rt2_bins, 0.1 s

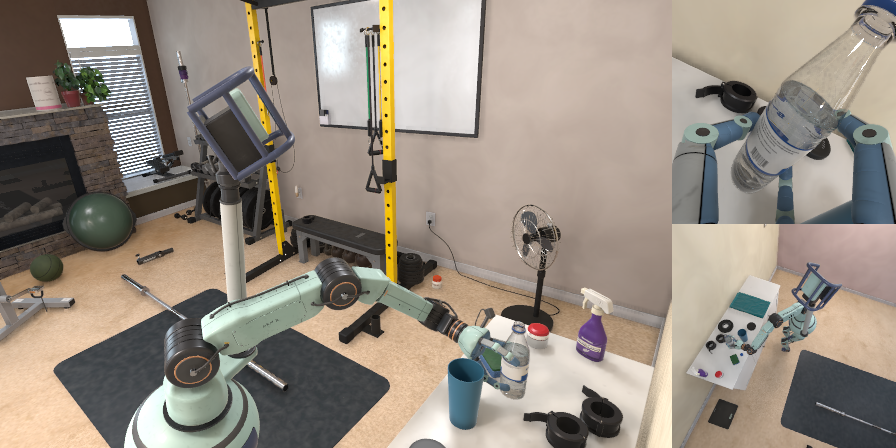R 622 437 132, 94 -29 -18, -29 -96 2, 78, tips 0 -38 146, 42 28 148, -44 28 148. Camera 709 -496 899, -49 79 -38, 86 51 -7

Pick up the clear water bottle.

0 122 134 141 135 131 128 143 128 128 128 128 128 128 128 128 128
